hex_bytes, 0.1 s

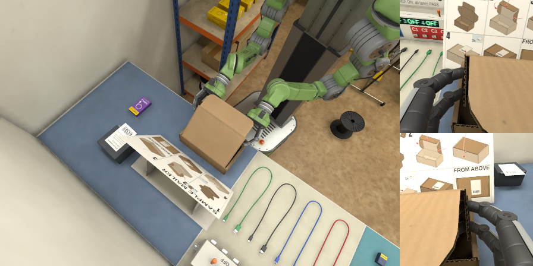R 16 827 469, -59 38 -71, -76 5 65, 0, tips 19 -6 145, 18 6 145, -18 8 146, -18 -5 147. L 191 828 330, -55 38 -74, -81 -5 58, 0, tips 19 4 145, 18 -8 144, -18 -8 146, -18 5 146. Base. Camera 1763, 2 91 41, 100 -2 0

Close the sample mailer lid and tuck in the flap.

8428037F57FE7777DBFFF8008008008008008008008008008008008008428017F480977582CFFF800800800800800800800800800800800800800800800
